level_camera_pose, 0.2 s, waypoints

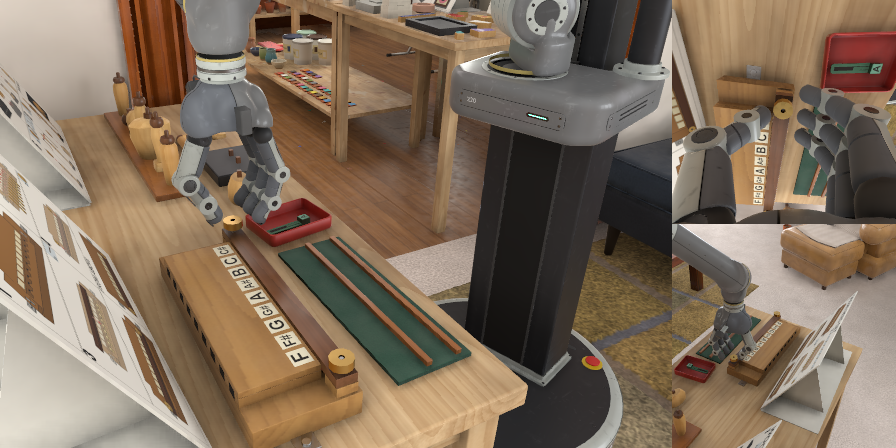R -137 380 752, 0 100 0, 84 0 54, 31, tips 0 -28 176, 30 26 178, 0 26 178, -30 26 178. Camera 476, 1 48 88, 100 -1 0
R466595438500600500584500554031t500500500i500500500m500500500r500500500

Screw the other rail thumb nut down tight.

R465598438500600500584500554032i500499499
